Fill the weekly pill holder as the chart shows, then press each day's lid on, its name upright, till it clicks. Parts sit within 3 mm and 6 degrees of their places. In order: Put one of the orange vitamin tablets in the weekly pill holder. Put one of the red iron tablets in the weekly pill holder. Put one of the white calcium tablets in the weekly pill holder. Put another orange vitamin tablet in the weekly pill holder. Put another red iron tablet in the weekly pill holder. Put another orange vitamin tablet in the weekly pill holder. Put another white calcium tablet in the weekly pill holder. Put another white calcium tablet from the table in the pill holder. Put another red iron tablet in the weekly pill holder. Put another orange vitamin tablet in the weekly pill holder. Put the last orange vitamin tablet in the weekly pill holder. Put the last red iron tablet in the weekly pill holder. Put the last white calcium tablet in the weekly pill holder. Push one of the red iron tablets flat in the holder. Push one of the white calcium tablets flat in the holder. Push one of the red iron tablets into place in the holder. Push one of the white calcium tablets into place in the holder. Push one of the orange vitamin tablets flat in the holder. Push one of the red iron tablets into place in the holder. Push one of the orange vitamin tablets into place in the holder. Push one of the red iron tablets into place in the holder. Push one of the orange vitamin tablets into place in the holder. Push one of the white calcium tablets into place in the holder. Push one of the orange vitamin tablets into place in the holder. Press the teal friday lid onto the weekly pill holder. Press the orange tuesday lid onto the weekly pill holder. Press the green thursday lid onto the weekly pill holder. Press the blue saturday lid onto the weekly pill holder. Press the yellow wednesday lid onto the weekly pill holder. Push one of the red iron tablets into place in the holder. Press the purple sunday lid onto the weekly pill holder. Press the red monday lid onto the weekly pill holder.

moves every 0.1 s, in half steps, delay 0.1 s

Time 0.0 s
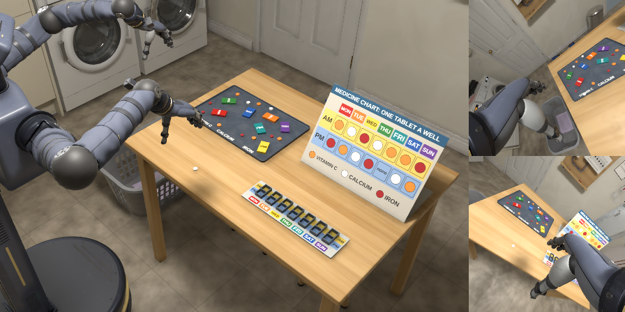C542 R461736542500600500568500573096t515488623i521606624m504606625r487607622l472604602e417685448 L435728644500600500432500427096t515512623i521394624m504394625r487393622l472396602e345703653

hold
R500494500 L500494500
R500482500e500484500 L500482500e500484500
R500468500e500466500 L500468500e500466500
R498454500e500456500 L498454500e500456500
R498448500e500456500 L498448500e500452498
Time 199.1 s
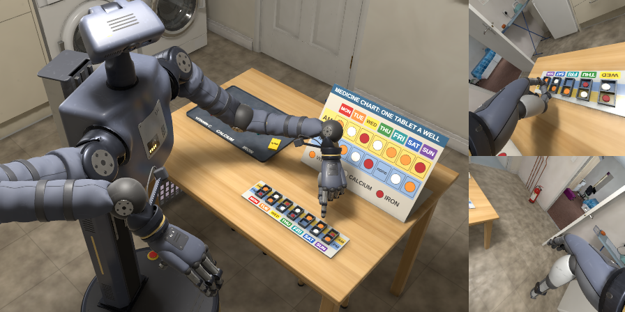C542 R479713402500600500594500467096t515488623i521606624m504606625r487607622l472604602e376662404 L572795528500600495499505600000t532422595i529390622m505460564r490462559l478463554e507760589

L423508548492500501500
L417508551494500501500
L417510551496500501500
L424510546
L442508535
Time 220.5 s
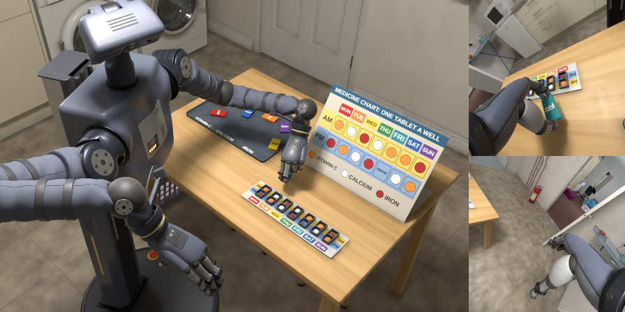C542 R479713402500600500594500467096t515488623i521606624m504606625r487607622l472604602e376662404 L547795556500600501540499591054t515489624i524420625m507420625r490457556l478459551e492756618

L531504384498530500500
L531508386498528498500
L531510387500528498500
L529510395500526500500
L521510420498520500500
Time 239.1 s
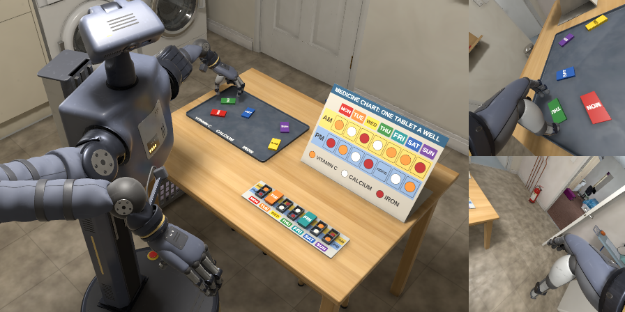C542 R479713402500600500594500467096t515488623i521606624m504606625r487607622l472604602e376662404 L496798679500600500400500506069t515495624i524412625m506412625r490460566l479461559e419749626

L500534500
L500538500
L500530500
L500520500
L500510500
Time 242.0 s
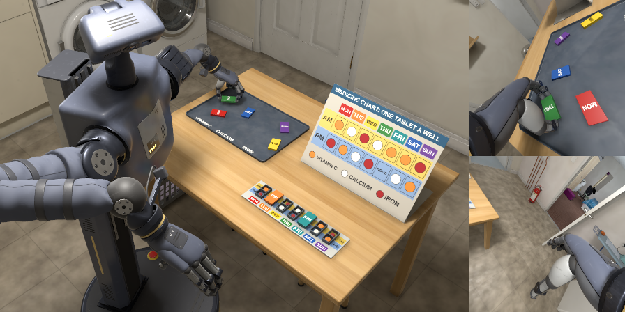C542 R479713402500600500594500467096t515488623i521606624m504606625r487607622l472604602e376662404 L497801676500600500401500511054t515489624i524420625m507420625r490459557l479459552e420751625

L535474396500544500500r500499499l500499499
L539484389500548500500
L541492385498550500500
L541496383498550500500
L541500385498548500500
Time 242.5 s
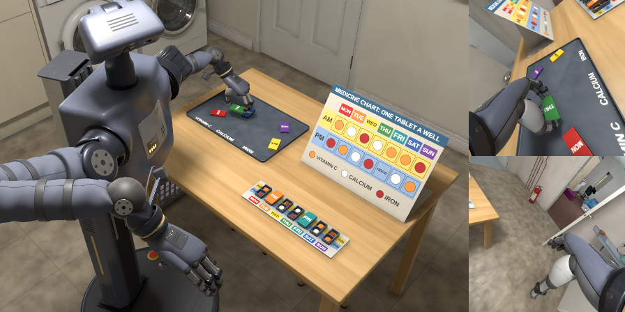C542 R479713402500600500594500467096t515488623i521606624m504606625r487607622l472604602e376662404 L506795649500600501413500549054t515489624i524420625m507420625r490458556l478458551e419750624

L541500385498548500500
L541500385498550500500
L541500385500550500500
L541500385500548500500
L541498385498548500500
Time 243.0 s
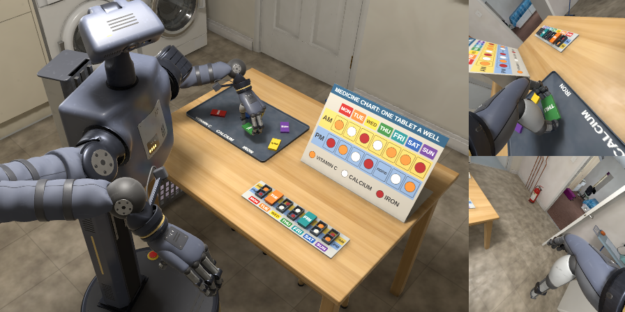C542 R479713402500600500594500467096t515488623i521606624m504606625r487607622l472604602e376662404 L517795617500600501444499583054t515489624i524420625m507420625r490458556l478458551e429752629

L541498385498548500500
L539500385498548500500
L541500385498548500500
L541500385500548500500
L541500385500548500500
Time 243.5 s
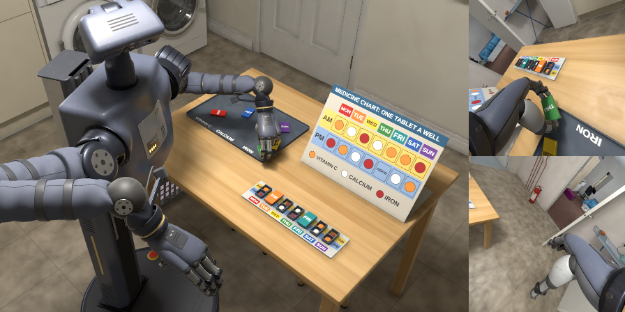C542 R479713402500600500594500467096t515488623i521606624m504606625r487607622l472604602e376662404 L528795586500600500486500599054t515489624i524420625m507420625r490458556l478458551e454753633

L543500385498548500500e621522453
L543498385498548500500e617530430
L543498383498550500500e614528413
L541504383498550500500e605522402
L541508385498548500500e597516392
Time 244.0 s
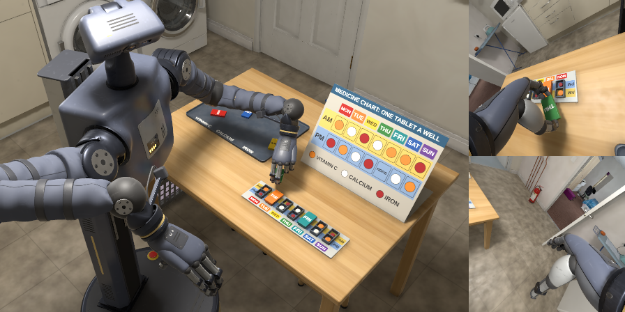C542 R479713402500600500594500467096t515488623i521606624m504606625r487607622l472604602e376662404 L539795555500600501532500595054t515489624i524420625m507420625r490458556l478458551e486758619

L539508387498546500500
L538508395500544498500
L527510419500534498500t503473495r499499500
L519510448498522500500
L508504477498510500500
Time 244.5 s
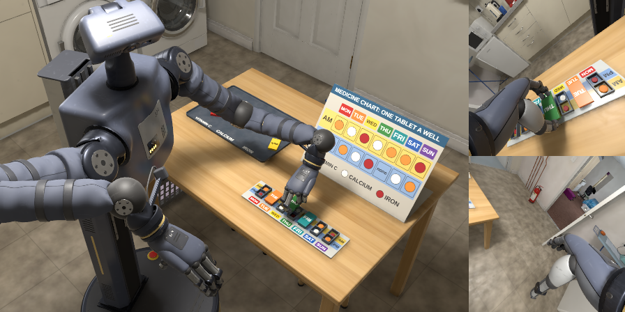C542 R479713402500600500594500467096t515488623i521606624m504606625r487607622l472604602e376662404 L549798527500600501567500574054t515489624i524420625m507420625r490458556l478458551e509759591

L503500494
hold
hold
hold
L500510502500498500500
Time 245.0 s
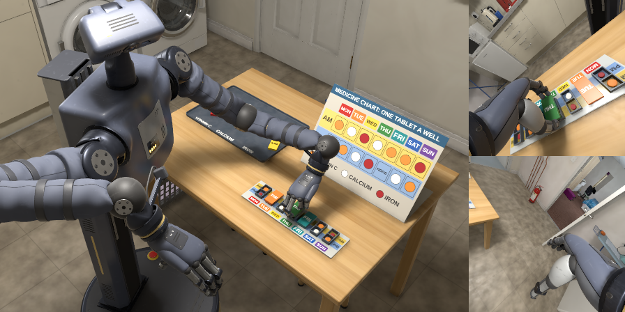C542 R479713402500600500594500467096t515488623i521606624m504606625r487607622l472604602e376662404 L550799524500600500570500571054t516489624i524420625m507420625r489457556l478458551e511758587

L499518504
L499518504500498500500
L500514502
L500514500
L500514500
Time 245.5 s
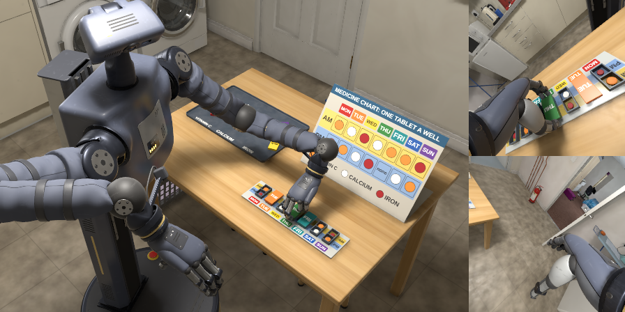C542 R479713402500600500594500467096t515488623i521606624m504606625r487607622l472604602e376662404 L550802524500600500569500572054t516489624i524420625m507420625r489457556l478458551e510759587

L500516500
L500522502
L500520502
hold
hold
hold
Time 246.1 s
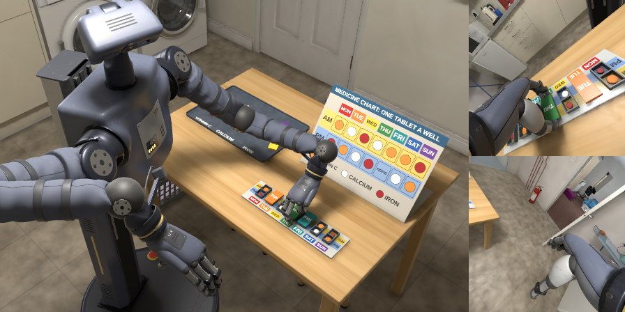C542 R479713402500600500594500467096t515488623i521606624m504606625r487607622l472604602e376662404 L550804524500600499569500572054t516489624i524420625m507420624r489457556l478458551e509760587

L500508502
L500498502t501479498i499511499m499510499
L502498502t500493500i500504500m500503500
Lt500501500i500499500m500499500
Lt500502500i500498500m500498500
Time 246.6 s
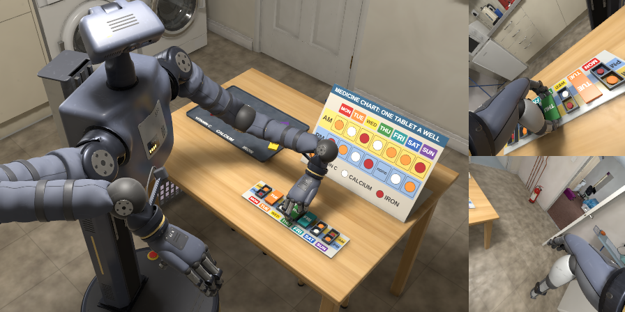C542 R479713402500600500594500467096t515488623i521606624m504606625r487607622l472604602e376662404 L550803524500600500569500572056t515490624i525420625m507419625r489457556l478458551e509760587

Lt500503500i500497500m500497500
Lt500504500i500496500m500497500
Lt500505500i499493500m500494500r500501502l500502503
Lt500503500i499495500r500502506l500501503
Lt500501500m500497500r500501504l501502506
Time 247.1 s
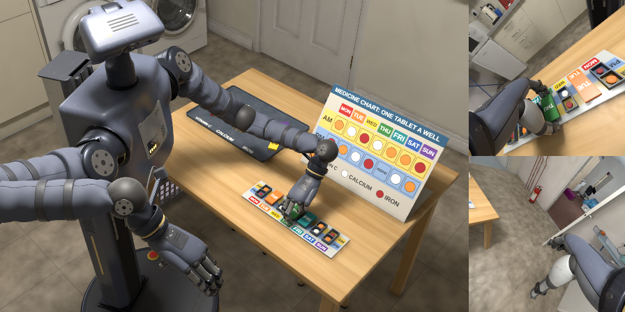C542 R479713402500600500594500467096t515488623i521606624m504606625r487607622l472604602e376662404 L550803524500600500569500572067t515495624i524413625m507413625r490458557l478459552e509759587

Ll501501503
Lr500500502
Ll500500502
Lr500500502
Lr500500502
Lr500500502l500500502
Lr500500502
L500492500
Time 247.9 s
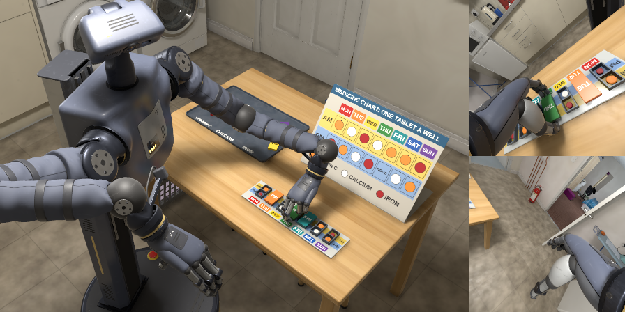C542 R479713402500600500594500467096t515488623i521606624m504606625r487607622l472604602e376662404 L550803524500600500569500572069t515495624i524411625m507412625r490459564l478460558e509759587

L500484502500498500500r500501501l501501501
L496474512500492500500
L492470525500482500500r500501501
L488470547500466500500
L483476568500452500500
